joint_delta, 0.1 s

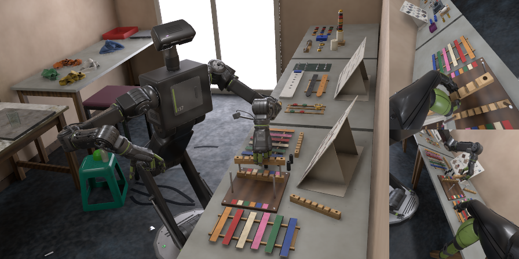R joints -29 79 44 111 116 -85 -52, 330 -384 240, -1 1 -100, 35 93 1, 96, tips 15 -12 123, 24 105 124, 6 106 125, -10 41 66, -21 39 60. L joints 54 21 -47 100 55 -94 7, 477 55 149, -15 16 -98, -64 74 22, 13, tips 15 -32 124, 24 -60 125, 7 -61 125, -10 -43 56, -22 -42 51. Torso joints 419. Base. Camera 1525 -944 1051, -74 50 -45, 60 79 -13

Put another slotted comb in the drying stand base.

R500500499498501500498500t500500500i499500500m500500500r500500500l500500500 L508483492481501505486487t503483494i498511496m499509496r500500500l501501501 B500500500
